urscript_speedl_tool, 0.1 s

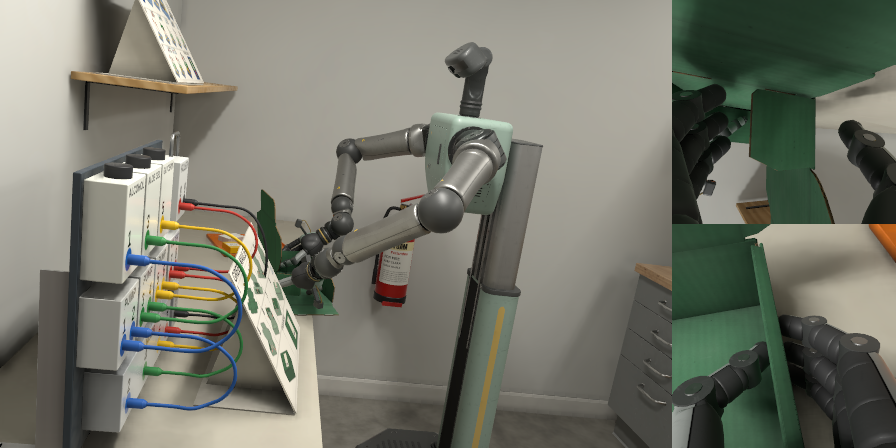R -102 567 1924, -76 64 -11, -18 -5 98, 3, tips 0 -16 144, 23 3 144, 0 4 145, -23 6 146. L -54 560 1672, -40 57 72, -85 6 -52, 88, tips 0 54 145, 23 -52 147, 0 -52 147, -23 -52 147. Base. Camera 1451, 3 21 98, 99 -13 0

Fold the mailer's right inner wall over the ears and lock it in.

speedl(in_tool([-0.001, 0.003, -0.001, 0.00, 0.00, 0.00]), a=5) # right
rq_move(255) # right
set_thumb([0.000, 0.000, 0.000]) # right
set_index([0.000, 0.000, 0.000]) # right
set_middle([0.000, 0.000, 0.000]) # right
set_ring([0.000, 0.000, 0.000]) # right
speedl(in_tool([-0.045, -0.018, 0.111, 0.00, 0.00, 0.00]), a=5) # left
rq_move(78) # left
set_thumb([0.000, 0.000, 0.000]) # left
set_index([0.000, 0.000, 0.000]) # left
set_middle([0.000, 0.000, 0.000]) # left
set_ring([0.000, 0.000, 0.000]) # left
set_base([0.000, 0.000, 0.00])
